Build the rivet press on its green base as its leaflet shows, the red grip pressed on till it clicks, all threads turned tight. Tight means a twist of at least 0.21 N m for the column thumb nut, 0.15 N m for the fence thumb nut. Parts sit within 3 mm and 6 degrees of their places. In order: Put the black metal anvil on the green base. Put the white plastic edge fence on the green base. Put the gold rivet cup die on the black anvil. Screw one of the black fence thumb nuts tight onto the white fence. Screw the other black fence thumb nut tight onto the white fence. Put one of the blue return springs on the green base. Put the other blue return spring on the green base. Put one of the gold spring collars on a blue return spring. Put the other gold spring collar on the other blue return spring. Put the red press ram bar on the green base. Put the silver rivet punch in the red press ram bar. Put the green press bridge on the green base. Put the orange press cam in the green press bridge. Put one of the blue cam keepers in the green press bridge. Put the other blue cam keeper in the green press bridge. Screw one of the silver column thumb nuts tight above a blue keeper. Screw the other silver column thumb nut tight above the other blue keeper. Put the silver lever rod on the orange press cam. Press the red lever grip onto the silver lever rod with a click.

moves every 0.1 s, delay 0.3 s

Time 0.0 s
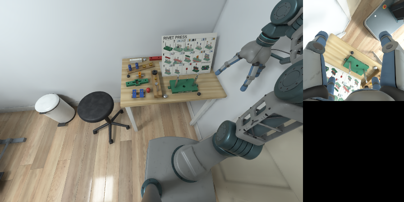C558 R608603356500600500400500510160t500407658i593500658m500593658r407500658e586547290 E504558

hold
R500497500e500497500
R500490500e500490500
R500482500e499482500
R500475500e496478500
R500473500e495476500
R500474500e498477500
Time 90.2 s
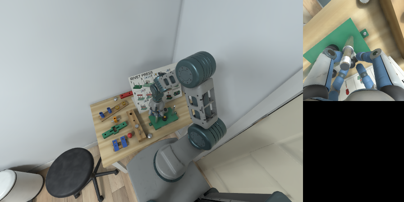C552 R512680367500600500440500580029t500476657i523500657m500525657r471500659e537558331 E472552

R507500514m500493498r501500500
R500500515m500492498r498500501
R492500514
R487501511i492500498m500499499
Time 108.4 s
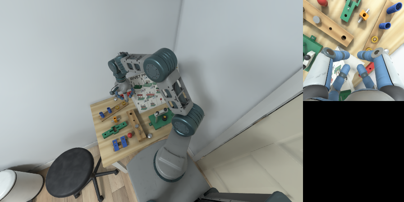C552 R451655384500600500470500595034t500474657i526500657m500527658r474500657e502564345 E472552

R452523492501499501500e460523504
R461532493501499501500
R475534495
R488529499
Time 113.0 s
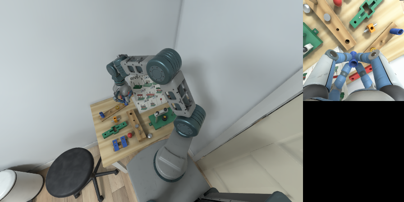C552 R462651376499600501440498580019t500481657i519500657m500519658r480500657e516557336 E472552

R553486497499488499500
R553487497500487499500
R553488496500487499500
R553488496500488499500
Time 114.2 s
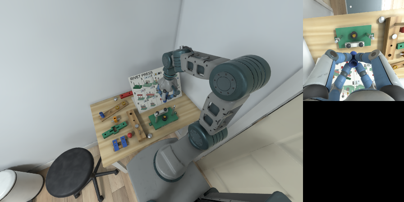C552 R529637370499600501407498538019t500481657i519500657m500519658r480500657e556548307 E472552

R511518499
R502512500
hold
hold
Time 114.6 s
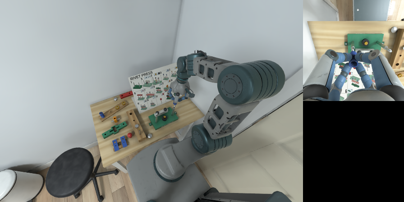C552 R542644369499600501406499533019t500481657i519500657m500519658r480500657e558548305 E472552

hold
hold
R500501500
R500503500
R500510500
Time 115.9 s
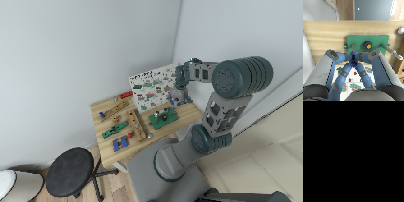C552 R542654369499600501406499533019t500481657i519500657m500519658r480500657e557549310 E472552

R500501500
R501503500
R501505500e502504500
R500505500e502504499
R500505499501500501500e500501502
R499504500e500500501
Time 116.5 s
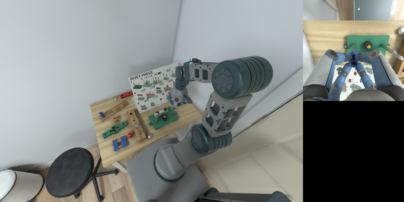C552 R542655369499600501406499533019t500481657i519500657m500519658r480500657e557549311 E472552

hold
R500500499500500500500
hold
R500500501
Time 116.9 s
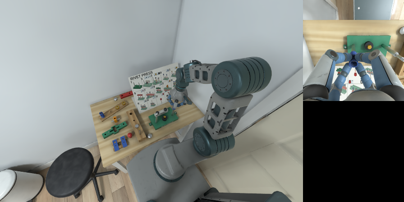C552 R542657369499600502406498533019t500481657i519500657m500519658r480500657e557550311 E472552

R500501500
R500507500
R500515500
R500521500
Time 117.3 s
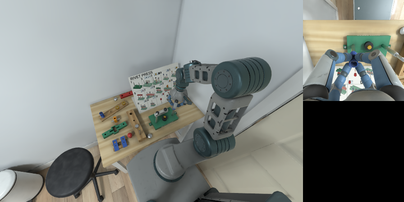C552 R542657369499600502406498533019t500481657i519500657m500519658r480500657e557550311 E472552

R500523500
R500523500i489499495r511499495
R500523500
R500524500
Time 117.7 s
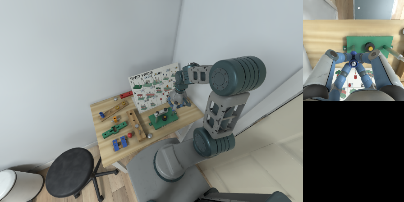C552 R542664369499600502406498533019t500481657i519500657m500519658r480500657e556551316 E472552

R500523500
R500521500
R500517500
R500509500
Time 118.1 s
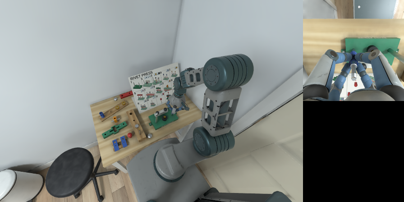C552 R542674369499600502406498533019t500481657i519500657m500519658r480500657e554554324 E472552

Ri489499495r511499495
R500500499i489499495r511499495
Ri489499495r511499495
Ri489499495r511499495
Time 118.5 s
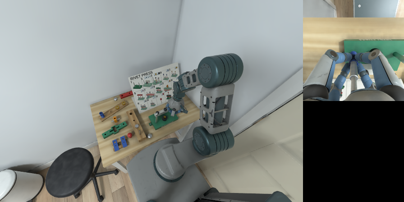C552 R542680369499600502406498533019t500481657i519500657m500519658r480500657e553556327 E472552

Rt500504498i494499497m500493497r506499497
Rt500501500i499500500m500501500r499500500
Rt500498500i502500500m500502500r498500500
Rt500496500i504500500m500504500r496500500
Rt500493500i507500500m500506500r494500500
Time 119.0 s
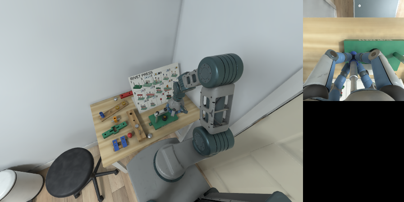C552 R542680369499600502406498533020t500481657i519500657m500520658r480500657e553556327 E472552

hold
Rt500497500r498500500
Ri501500500m500501499
R500495500
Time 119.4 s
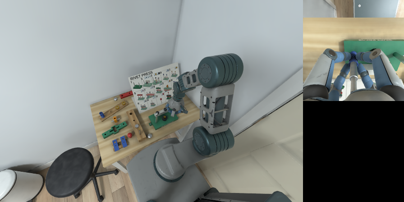C552 R542680369499600502406498533031t500475657i524500657m500525658r475500657e553556327 E472552

R500485500
R500471500
R500458500
R499451501
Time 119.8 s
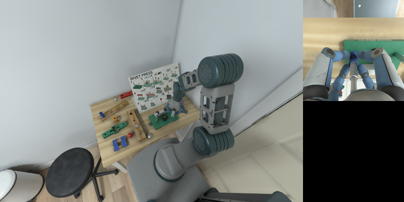C552 R542677369499600502406498533034t500474657i526500658m500527657r474500657e553555325 E472552

R499449501
R489455500
R472465499
R457477500
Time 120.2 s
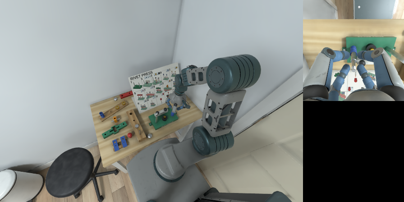C552 R542658369499600502406498533034t500474657i526500658m500527657r474500657e557549312 E472552

R448487500
R444494499
R443498499499500500500
R443501499
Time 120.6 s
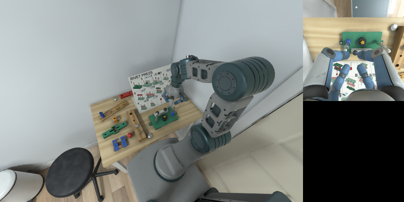C552 R529647369499600502406498533034t500474657i526500658m500527657r474500657e554548310 E472552

R444503500
R444504499
R443505499
R443505499
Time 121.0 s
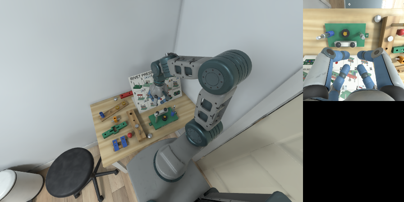C552 R506647369499600501406499533034t500474657i526500658m500527657r474500657e544549319 E472552

R444506500500500500500
R445507500
R445508499
R444508499e463519514
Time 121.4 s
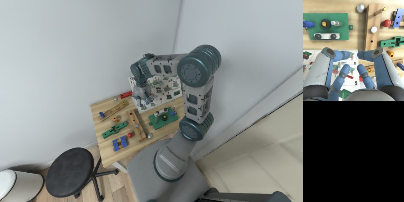C552 R479649369500600501406499533034t500474657i526500658m500527657r474500657e529551328 E472552

R444508499e461522513
R446509499e459520512
R444510499500499501500
R444513500
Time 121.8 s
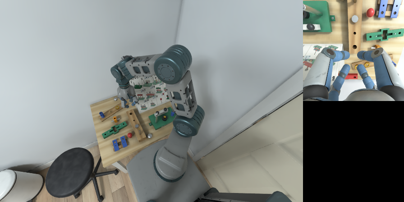C552 R458652370500600501406500533034t500474657i526500658m500527657r474500657e512558335 E472552

R445513500500500501500
R447515499
R447517499500500500500
R451522500
